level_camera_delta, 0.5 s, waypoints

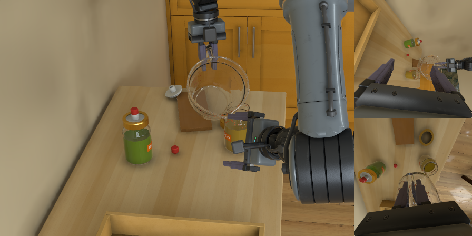R 50 730 1477, 2 99 -12, 98 1 19, 19. L 88 729 1092, -54 41 73, 14 -81 57, 94. Base. Camera 1003, -3 52 85, 100 5 0

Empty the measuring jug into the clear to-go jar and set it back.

R520576408463550501481 L498498499476502553500 B500500500
